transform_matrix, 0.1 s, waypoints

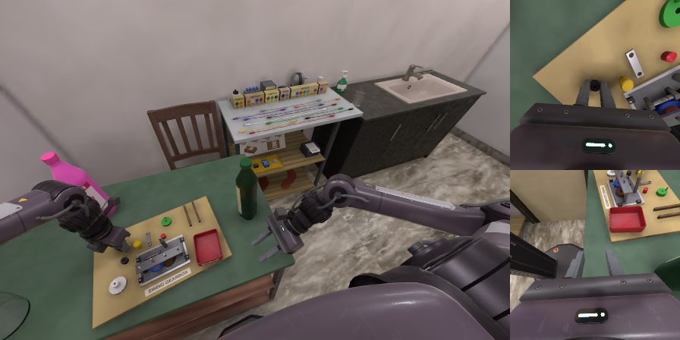R 320 -131 92, 1 76 -64, 100 -1 0, 40. L 529 267 25, 0 0 -100, -56 -83 0, 18. Base. Camera 128 -32 669, 62 -27 -73, -40 -92 0
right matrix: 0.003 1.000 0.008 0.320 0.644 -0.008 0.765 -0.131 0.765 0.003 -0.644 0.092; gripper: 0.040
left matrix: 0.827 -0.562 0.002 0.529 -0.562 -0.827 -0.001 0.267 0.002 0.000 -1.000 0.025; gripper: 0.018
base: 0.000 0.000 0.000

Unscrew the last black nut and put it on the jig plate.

right matrix: 0.003 1.000 0.008 0.321 0.644 -0.008 0.765 -0.131 0.765 0.003 -0.644 0.091
left matrix: 0.836 -0.548 0.004 0.529 -0.548 -0.836 0.000 0.266 0.003 -0.002 -1.000 0.024; gripper: 0.032
